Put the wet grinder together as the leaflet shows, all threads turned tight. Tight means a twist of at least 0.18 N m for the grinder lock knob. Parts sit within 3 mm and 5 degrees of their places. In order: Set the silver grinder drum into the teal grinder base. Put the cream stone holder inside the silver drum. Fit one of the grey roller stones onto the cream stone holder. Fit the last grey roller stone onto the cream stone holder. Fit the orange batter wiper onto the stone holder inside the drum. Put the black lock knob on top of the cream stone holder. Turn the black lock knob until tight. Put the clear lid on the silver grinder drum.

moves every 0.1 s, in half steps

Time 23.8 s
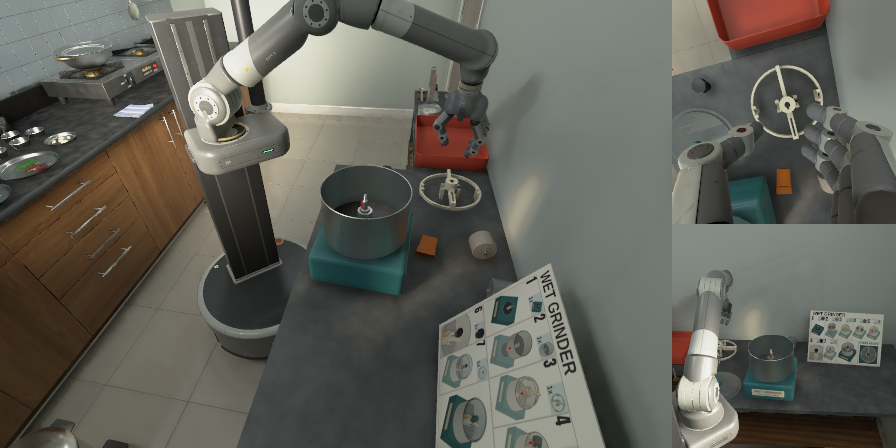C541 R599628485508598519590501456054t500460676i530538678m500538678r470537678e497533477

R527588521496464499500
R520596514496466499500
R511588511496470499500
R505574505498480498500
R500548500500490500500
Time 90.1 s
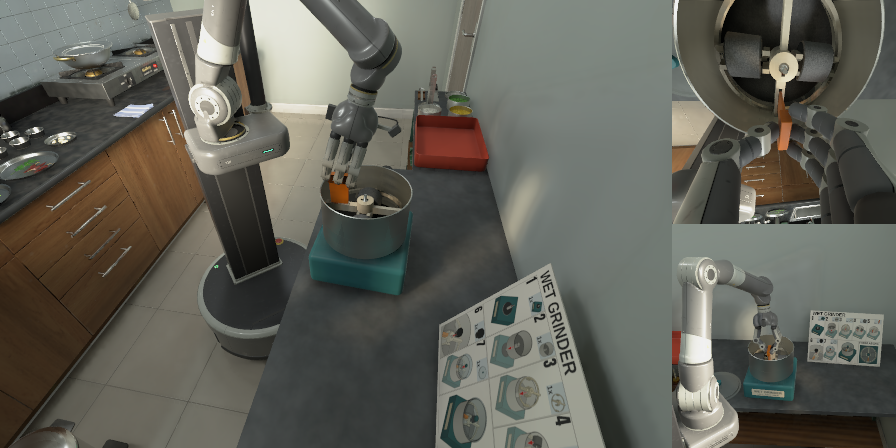C541 R507611422474596493481488403009t500483676i530515678m500515678r470515678e456500481

hold
hold
R500524502
R502548502
R502554500
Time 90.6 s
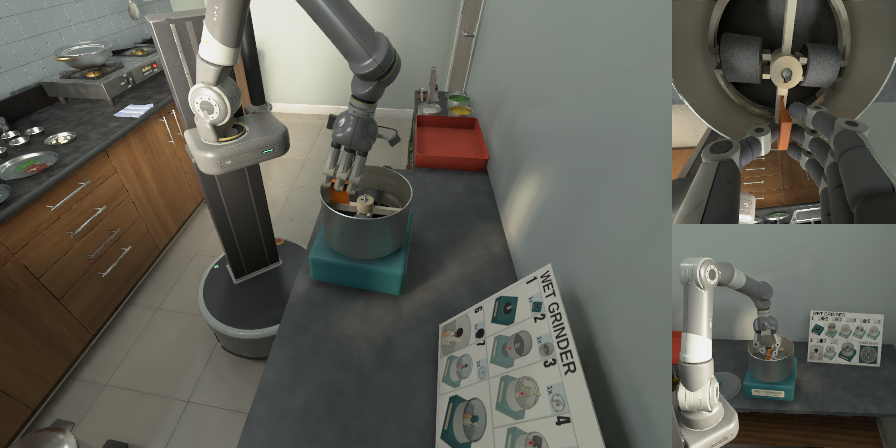C541 R508618422474596493481488403009t500483676i530515678m500515678r470515678e458501480

R500548500
R498538500
R498530500
hold
R500504498
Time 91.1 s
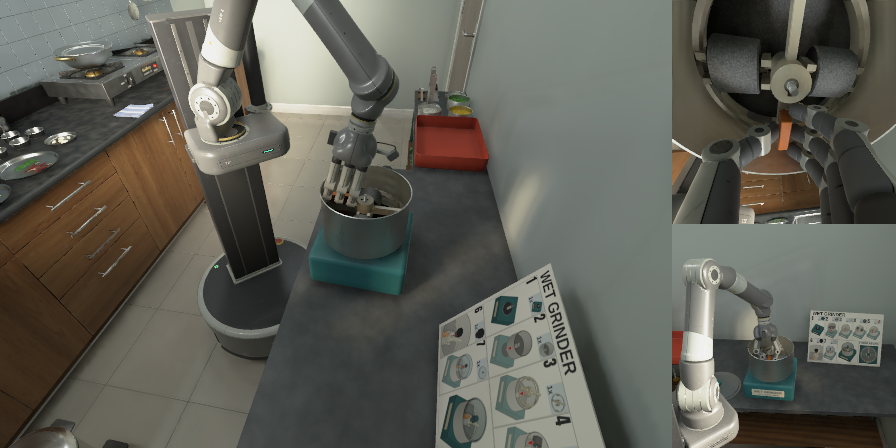C541 R507626422474596493481488403009t500483676i530515678m500515678r470515678e463503479

hold
R500500500
Rt500508497i500495498m500494498r500495498
Rt500503499i500498499m500498499r500498499
Rt500499500i500501500m500501500r500501500
Rt500498500i500502500m500502500r500503500
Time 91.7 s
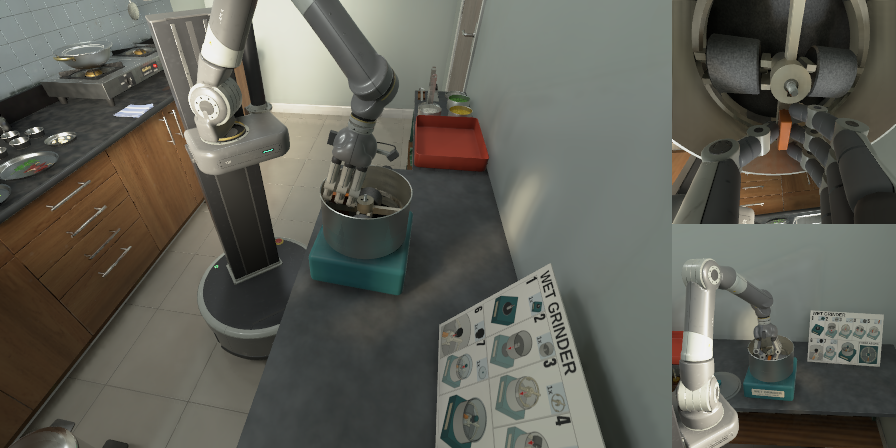C541 R507626422474596493481488403011t500482676i530515678m500516678r470516678e463503479

Rt500497500i500504500m500504500r500504500
Rt500496500i500505500m500504500r500504500
Rt500494500i500506500m500506500r500506500
Ri500505500m500504500
Rr500503500
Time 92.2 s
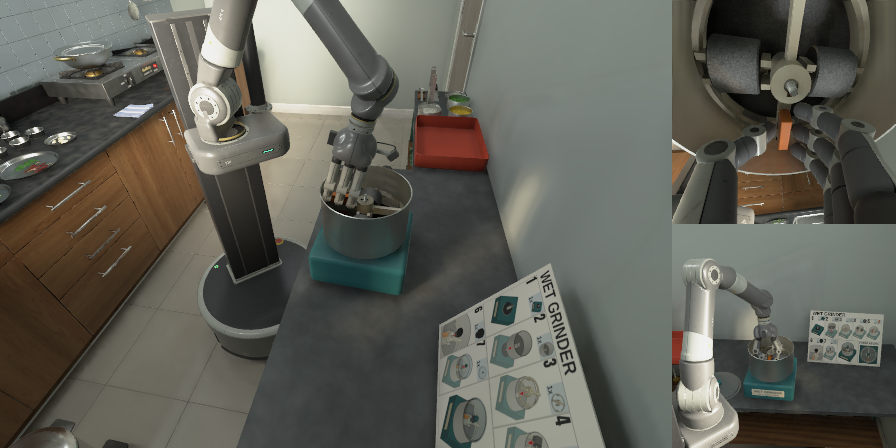C541 R507626422474596493481488403023t500476676i530522678m500522678r470522678e463503479

hold
R500494500t500497500i500503500m500503500r500503500
R500466500t500489500i500511500m500511500r500511500
R500436502502498500500t500485500i500515500m500515500r500515500
R504416514504490499500t500487499
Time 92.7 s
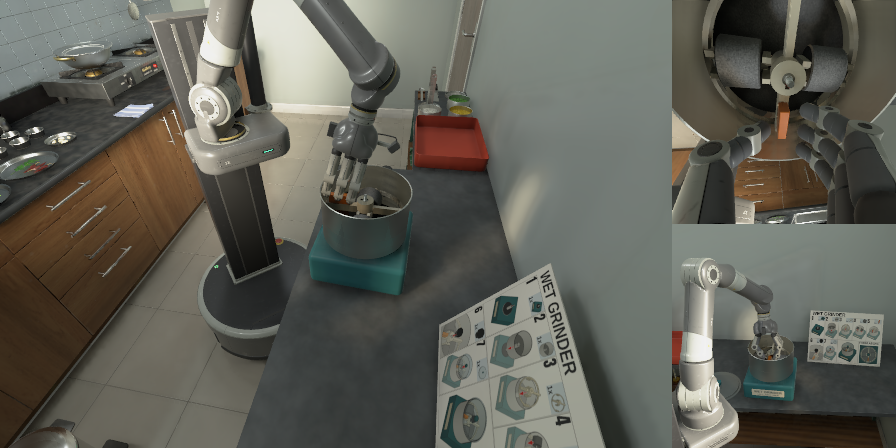C541 R508619422474596493482488402041t500467677i530531678m500531678r470532678e459501480

R510412529506480499500
R523432553508476497500
R532460576508476497500
R538488590508474499500
R539508594508472499500
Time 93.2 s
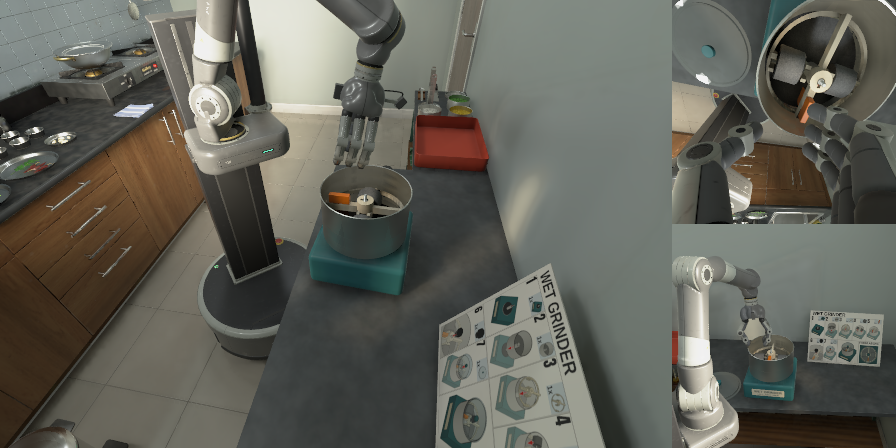C541 R514604439478597494504494400055t500459676i530538678m500538678r470538678e449497485

R538522590508472497500
R536532588509472495500
R536538588509470495500
R536540586507468495500e521506521
R536542586507468495500
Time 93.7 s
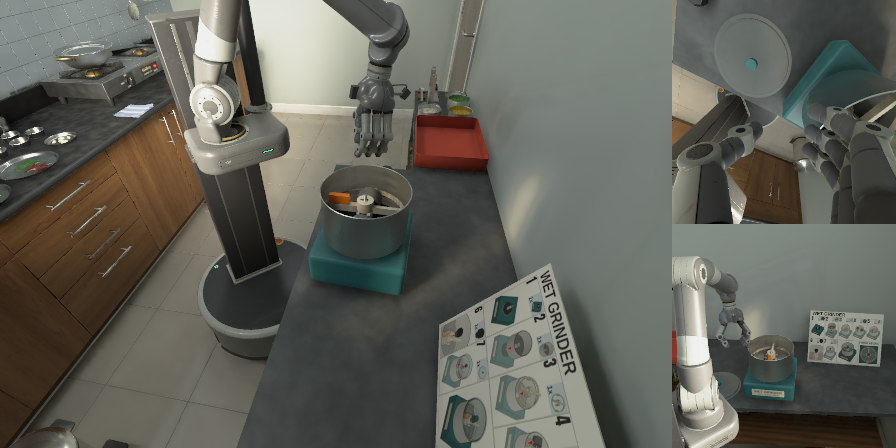C541 R525613463483598495532501405056t500459676i530538678m500538678r470538678e453498489

R535542584507470495500
R533544582507470493500
R535544584507468493500
R533544584507468493500
R535544584507468493500
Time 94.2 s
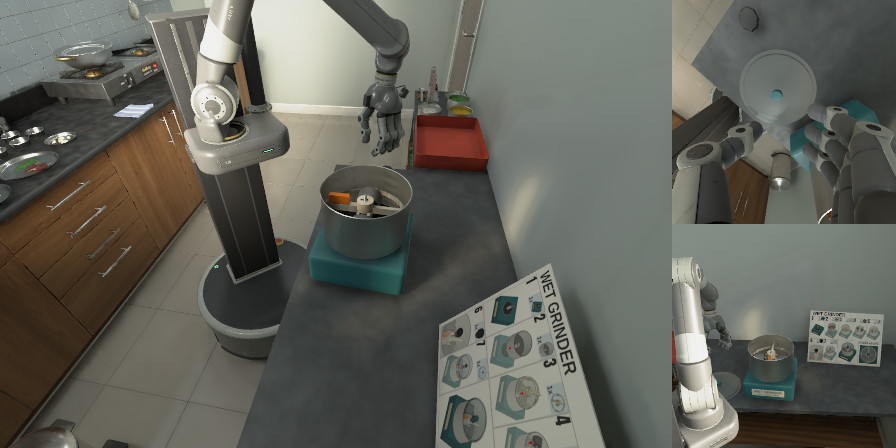C541 R535625487489599497560504420056t500459676i530538678m500538678r470538678e461502494

R535546580505470493500
R533548580505470493500
R533550580505470493500
R533554578503472494500
R532558574503474494500
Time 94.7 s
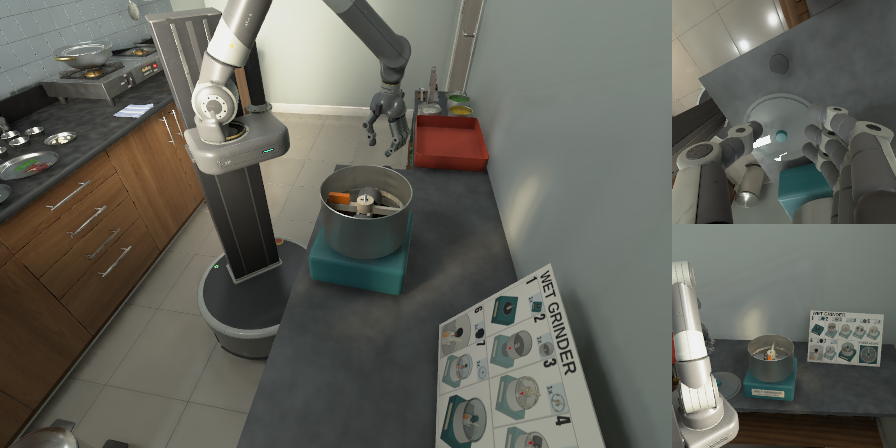C541 R545639510495600498580503441056t500459676i530538678m500538678r470538678e472509500

R530562571503474494500
R526570561503474494500
R521578550503478494500
R514572530503486496500
R506558511502492498500
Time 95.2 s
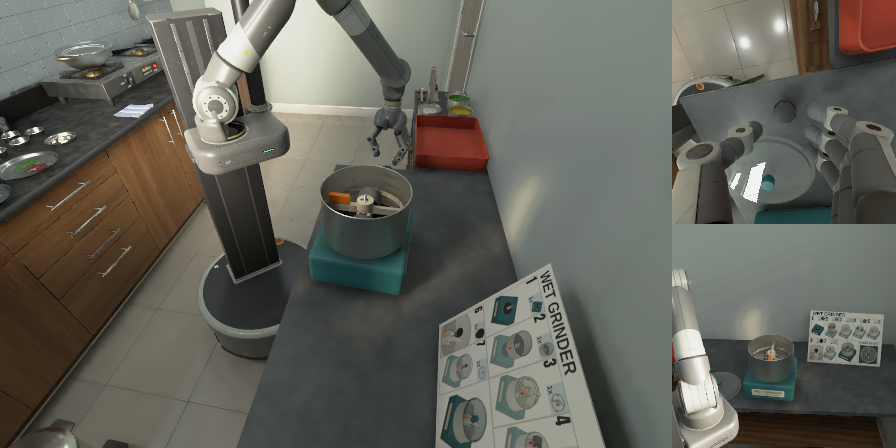C541 R552659526499600500591501459056t500459676i530538678m500538678r470538678e485520507

R502530500
R500508498
R498500498500500498500
hold
hold
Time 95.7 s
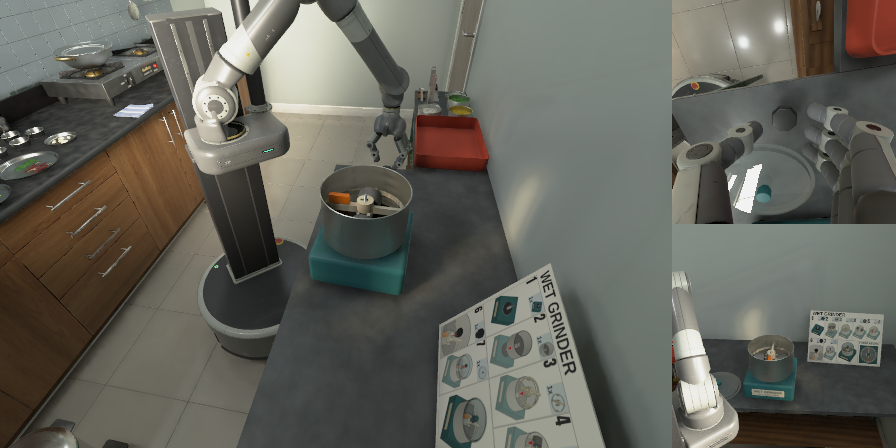C541 R552663526500600500592500461056t500459676i530538678m500538678r470538678e487522507

R500520500
R500542502
R500546502
R502534500
R500518498
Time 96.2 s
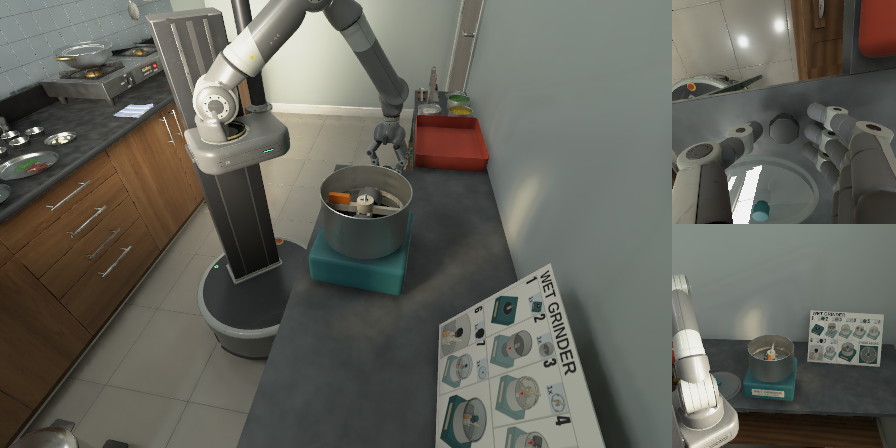C541 R552672526500600500592500461056t500459676i530538678m500538678r470538678e491527508

hold
hold
Rt500504500i500496500m500495500r500495500
Rt500512500i500488500m500487500r500487500
Ri500488500
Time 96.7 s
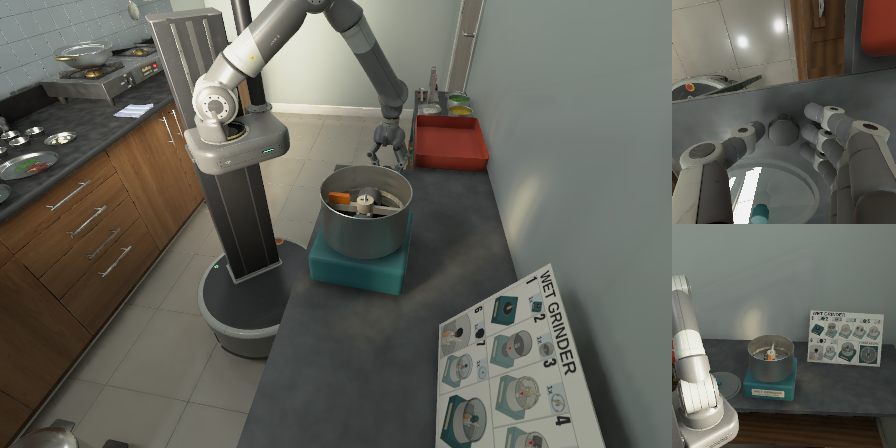C541 R552673526500600500592500461043t500465676i530532678m500531679r470531678e492527508

Rt500503500i500498500m500498500r500498500
Rt500510497i500496498m500495498r500496498
Rt500519493i500493497m500489496r500492497
Rt500525491i500488496m500485495r500488496
Rm500483495
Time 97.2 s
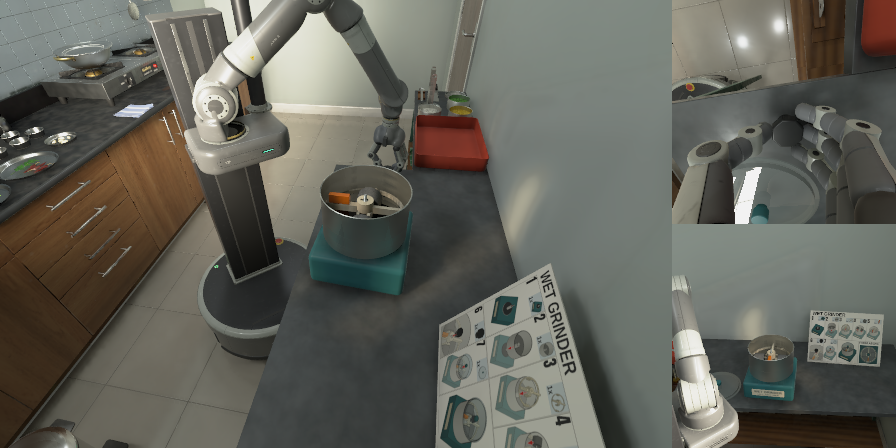C541 R552673526500600500592500461037t500475673i530521675m500535679r470520675e492527508

Ri500492498m500476493r500492498
Rt500515496i500496500m500473493r500496500
Rt500512497i500498501m500477495
R500494500500498500500t500509498i500502502m500480496r500502501
R497468494500496500500t500506498i500503501m500482496r500504501
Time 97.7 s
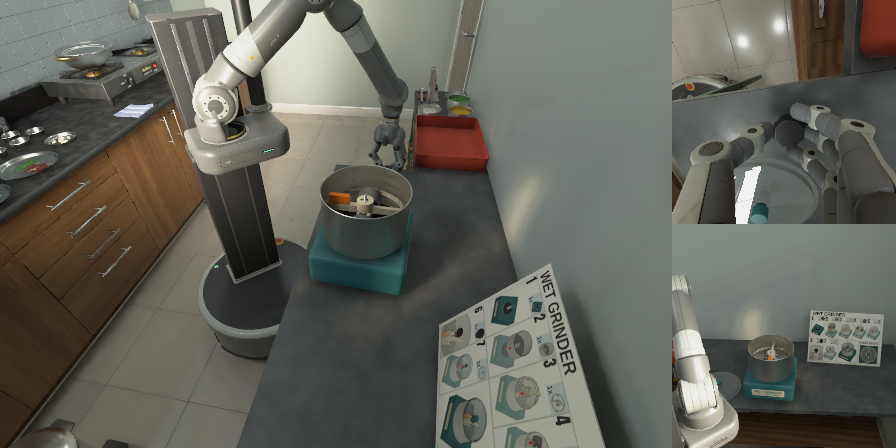C541 R552672526500600500592500462037t500475674i530517675m500535679r470516675e492527508

R496440484500494500500t500504499i500505501m500484496r500505501
R489426461502488500500t500502500i500505502m500486497r500505502
R482428438500482500500t500502500i500505501r500504502e454450460
R480430426500480500500i500503501m500486497r500503501e452454458
R480434424500478502500t500503499m500489497
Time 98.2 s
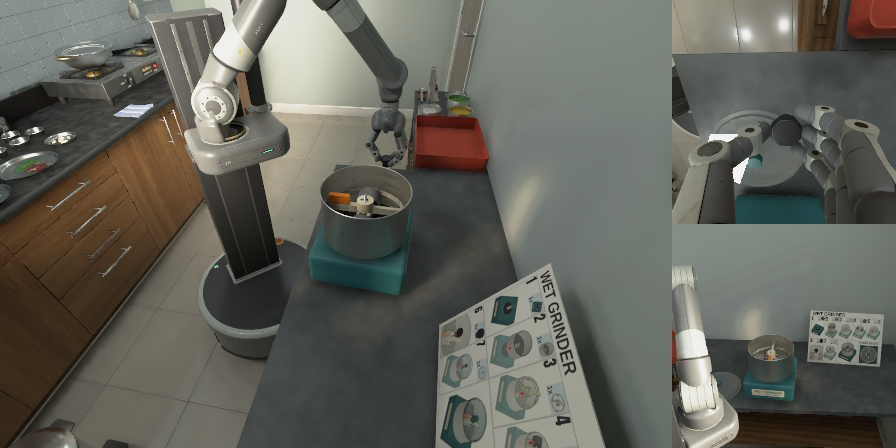C541 R548652512501600500597499476038t500471676i530523677m500532679r470522677e480514499

R479436420500478502500r500502500
R479438418500476502500i500501500m500488497
R477440418498474502500t500507498i500499500m500488497r500499500
R477440418498474502500t500509498m500487497
R477440418500474502500t500510497
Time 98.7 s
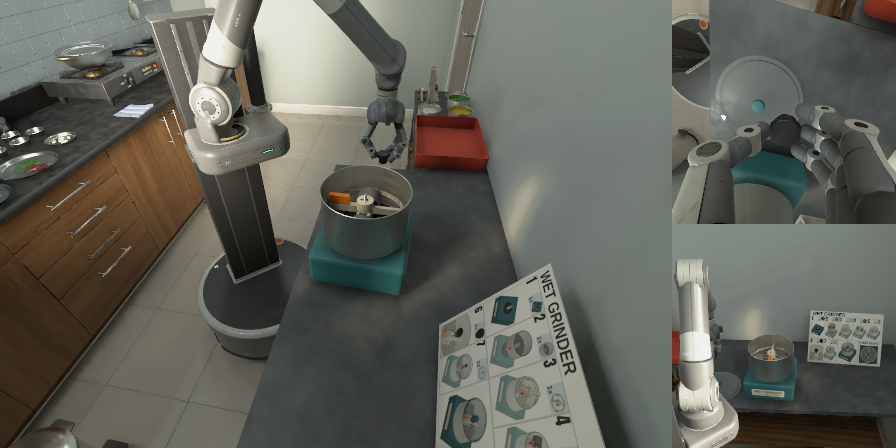C541 R542635489500600500600500500038t500470676i530522677m500531679r470522677e466504487

R479440418500474500500i500498500m500487497r500498500
R479442416500474500500
R477442418498472502500t500508498m500488497r500499500
R479442418498472502500t500507498i500501500
R479440418500474502500t500506498m500489497r500501500
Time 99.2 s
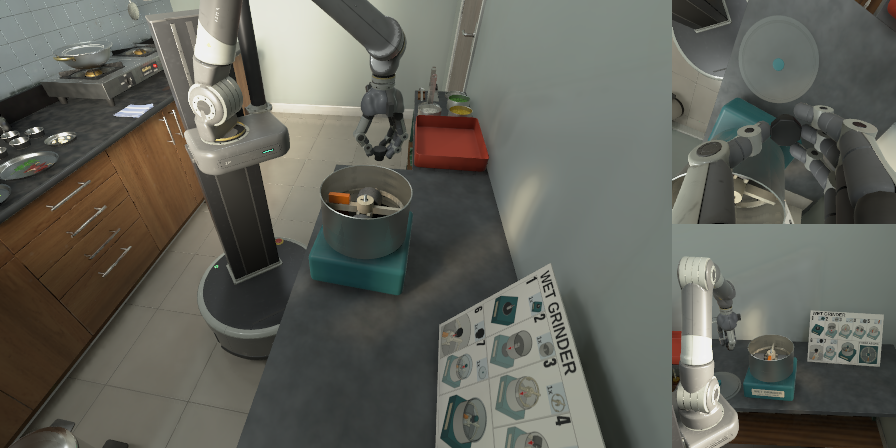C541 R535618466500600500596500526037t500471676i530521677m500532679r470520677e453499481

R479440416500474502500t500505499m500489498
R479442416498472500500i500501500r500502500
R479446416498472500500t500506499m500487497r500501500
R477448414500474502500
R476452412500476502500
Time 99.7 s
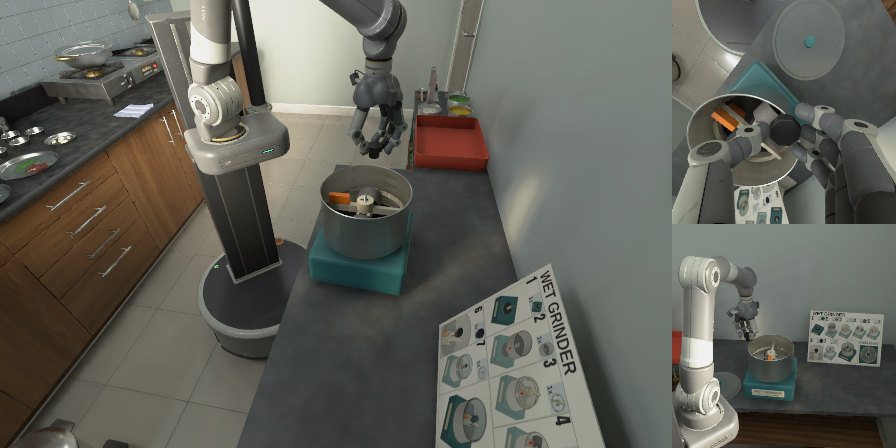C541 R529602442500600501586500550038t500470676i530522677m500531679r470522677e445497478

R476460408498476500500
R476476406498476500500m500489497
R476498406500478500500
R480538426500480500500m500490497
R485570449498482500500
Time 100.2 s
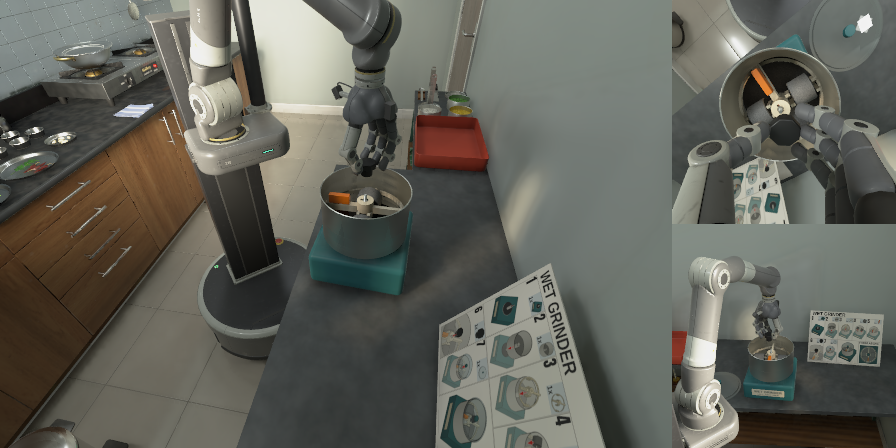C541 R522604419500600501574499568038t500470676i530522677m500531679r470522677e445498471

R493572477498486500500
R499558494m500489497
R500532500498498500500
hold
hold
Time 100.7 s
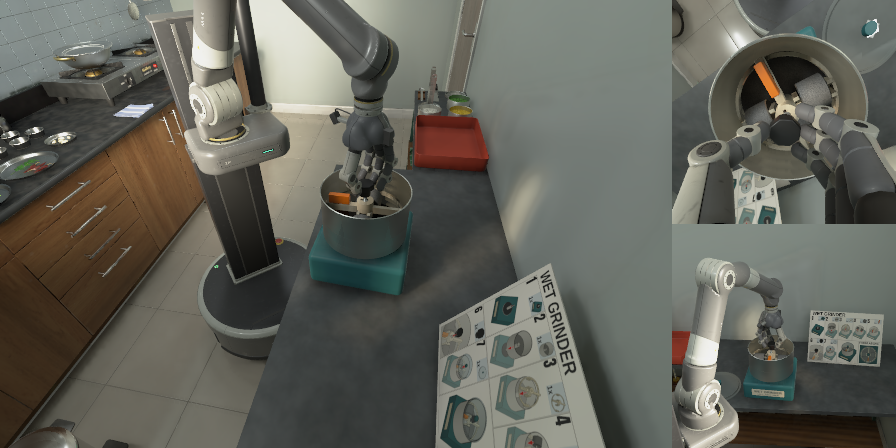C541 R522614417500600500570500571038t500470676i530522677m500531679r470522677e450500467

hold
R503508504
R505516507
R505520505
R500520502
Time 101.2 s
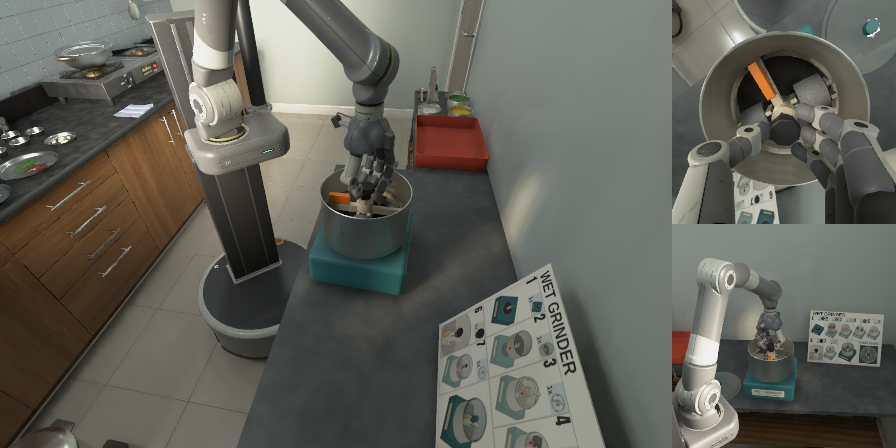C541 R523618418500600500570501571038t500470676i530522677m500531679r470522677e451501466

R500512500
hold
hold
R500500500500542500500e507500509
R500500500500586500500
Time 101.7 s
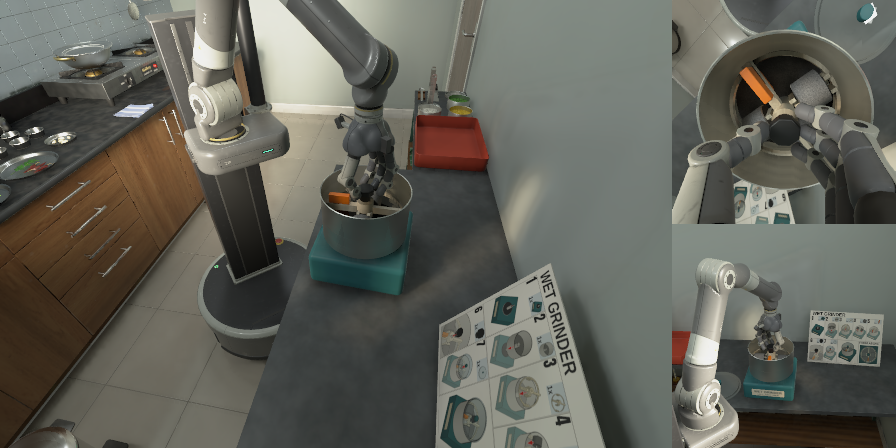C541 R522618418500600500584500554038t500469676i530522677m500530679r470522677e452501467

R500500500500598500500m500491498
R500500500500600498500m500490498
R500500500500600498500
R500500502500598500500
R500500500500598500500
